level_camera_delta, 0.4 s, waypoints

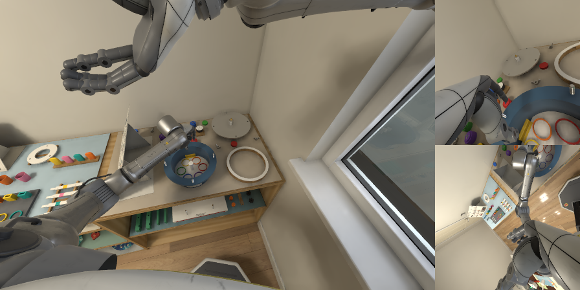R -175 41 211, -92 -22 -33, -28 95 13, 104, tips 9 -10 133, 25 112 135, 6 113 135, -11 113 131. L -145 650 579, 1 100 0, -32 0 -95, 41, tips 12 -12 134, 16 -90 135, 7 -47 80, -11 -43 71. Base. Camera 1629, 0 76 65, 100 0 0

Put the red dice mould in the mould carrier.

R500500499t500500500i500500500m500500500r500500500 L496486584501476501500t500500500i500500500m500500500r500500500 B500500500
